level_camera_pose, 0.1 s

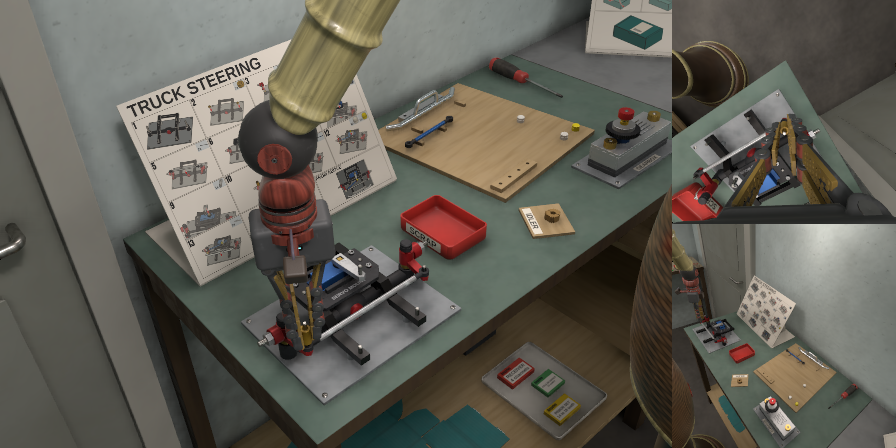R -86 651 636, 0 100 0, -99 0 -16, 11. Base. Camera 1621, -4 61 79, 100 7 0
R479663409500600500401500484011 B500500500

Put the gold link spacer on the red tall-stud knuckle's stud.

R479664409501600500401501484009
